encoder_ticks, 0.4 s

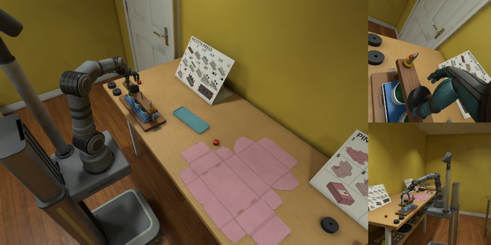R joints -25 5 18 108 -16 32 22, 409 301 1044, 0 -1 -100, 86 51 0, 69, tips 13 -1 104, 20 79 106, 5 81 105. Torso joints 539. Base. Camera 42 -739 1780, 41 58 -71, 82 -58 0
1768,2100,2252,3277,1864,2415,2301,69,13,-1,104,20,79,106,5,81,105,539,0,0,2048

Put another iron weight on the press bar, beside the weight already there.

1656,2250,2270,3087,1743,2490,2433,69,13,-2,104,20,80,105,5,80,105,539,0,0,2048
